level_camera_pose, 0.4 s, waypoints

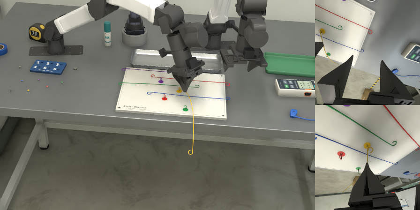R 116 869 1249, 33 91 -24, 77 -11 63, 0. L 282 804 1280, -2 100 -5, 99 3 10, 75. Camera 1714, 2 60 80, 100 -3 0
R529717562533591476577489563000 L571701570498600495599503510075

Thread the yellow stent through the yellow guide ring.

R527718562528594479590483541000
